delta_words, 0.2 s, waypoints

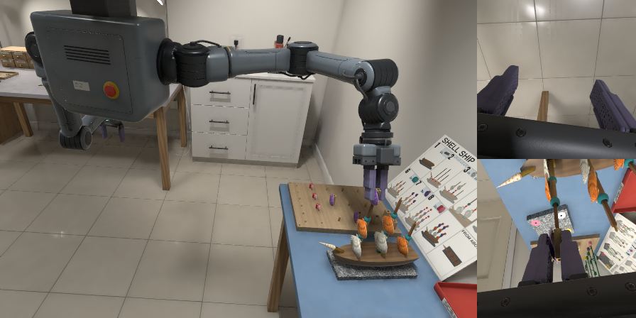R 357 413 557, 4 88 -47, 100 0 7, 16. L -621 720 1369, 0 100 0, -97 0 25, 94. Base. Camera 1430, 3 51 86, 100 -6 0

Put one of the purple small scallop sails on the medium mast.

R right 1 down 24 away 1 tipaway 0 close 15 L right 0
